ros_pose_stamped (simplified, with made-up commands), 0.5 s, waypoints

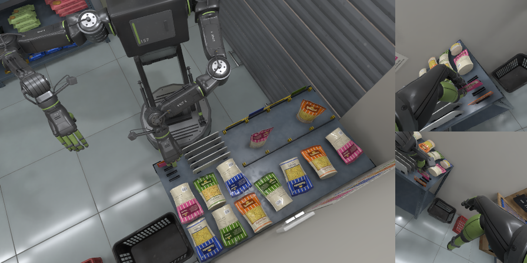R 402 -381 244, -1 1 -100, 98 19 -1, 96, tips 15 -12 123, 21 106 124, 4 106 125, -13 107 122, -28 104 102. L 560 -94 85, 4 1 -100, -99 -15 -4, 0, tips 15 -40 124, 24 -53 125, 6 -54 125, -10 -40 61, -21 -40 56. Base. Camera 919 -42 1170, -38 8 -92, 30 95 -4
right_pose: {position: {x: 0.4016, y: -0.3807, z: 0.2440}, orientation: {x: -0.635, y: -0.772, z: 0.000, w: 0.006}}
right_gripper: {position: 0.0960}
right_thumb: {thumb_x: 0.0150, thumb_y: -0.0121, thumb_z: 0.1231}
right_index: {index_x: 0.0211, index_y: 0.1057, index_z: 0.1242}
right_middle: {middle_x: 0.0040, middle_y: 0.1064, middle_z: 0.1253}
right_ring: {ring_x: -0.0125, ring_y: 0.1068, ring_z: 0.1216}
right_little: {little_x: -0.0282, little_y: 0.1044, little_z: 0.1022}
left_pose: {position: {x: 0.5601, y: -0.0942, z: 0.0847}, orientation: {x: -0.757, y: 0.653, z: -0.010, w: 0.018}}
left_gripper: {position: 0.0000}
left_thumb: {thumb_x: 0.0150, thumb_y: -0.0396, thumb_z: 0.1245}
left_index: {index_x: 0.0238, index_y: -0.0528, index_z: 0.1252}
left_middle: {middle_x: 0.0065, middle_y: -0.0544, middle_z: 0.1253}
left_ring: {ring_x: -0.0100, ring_y: -0.0402, ring_z: 0.0615}
left_little: {little_x: -0.0212, little_y: -0.0401, little_z: 0.0558}
base: {forward: 0.0000, left: 0.0000, turn_left: 0.000}

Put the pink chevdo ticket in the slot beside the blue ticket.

right_pose: {position: {x: 0.4015, y: -0.3800, z: 0.2442}, orientation: {x: -0.635, y: -0.772, z: 0.001, w: 0.005}}
right_thumb: {thumb_x: 0.0149, thumb_y: -0.0120, thumb_z: 0.1231}
right_index: {index_x: 0.0211, index_y: 0.1056, index_z: 0.1243}
right_middle: {middle_x: 0.0039, middle_y: 0.1063, middle_z: 0.1253}
right_ring: {ring_x: -0.0126, ring_y: 0.1067, ring_z: 0.1216}
right_little: {little_x: -0.0282, little_y: 0.1043, little_z: 0.1022}
left_pose: {position: {x: 0.5043, y: 0.0949, z: 0.1303}, orientation: {x: -0.752, y: 0.657, z: 0.016, w: 0.051}}
left_thumb: {thumb_x: 0.0159, thumb_y: -0.0436, thumb_z: 0.1233}
left_index: {index_x: 0.0231, index_y: -0.0501, index_z: 0.1242}
left_middle: {middle_x: 0.0063, middle_y: -0.0536, middle_z: 0.1246}
left_ring: {ring_x: -0.0101, ring_y: -0.0402, ring_z: 0.0618}
left_little: {little_x: -0.0207, little_y: -0.0396, little_z: 0.0559}
base: {forward: 0.0000, left: -0.0002, turn_left: 0.000}
